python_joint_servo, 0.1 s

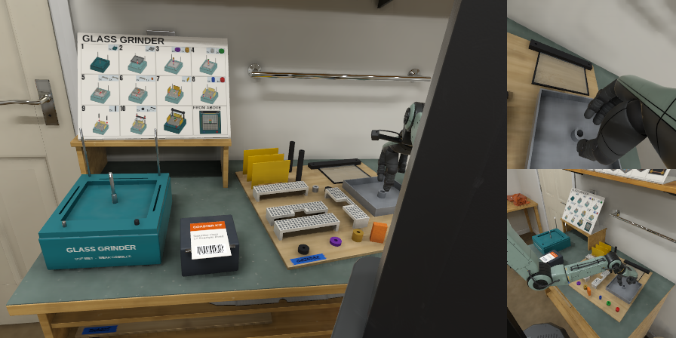R joints -10 13 84 2 -60 -4, 661 128 68, 0 0 -100, 97 23 0, 38, tips 20 28 149, 30 84 150, 8 85 150, -13 48 80. Torso joints 768. Base. Camera -291 122 509, 81 38 -44, 44 -90 5
arm.servo_j([-0.174, 0.232, 1.457, 0.036, -1.048, -0.064])
arm.gripper.move(0.038)
arm.move_thumb(0.020, 0.028, 0.149)
arm.move_index(0.030, 0.084, 0.150)
arm.move_middle(0.008, 0.085, 0.150)
arm.move_ring(-0.013, 0.048, 0.080)
torso.move(0.768)
base.move(0.000, 0.000, 0.000)

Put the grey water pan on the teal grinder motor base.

arm.servo_j([-0.175, 0.232, 1.444, 0.035, -1.032, -0.063])
arm.gripper.move(0.037)
arm.move_middle(0.008, 0.084, 0.150)
arm.move_ring(-0.013, 0.048, 0.079)
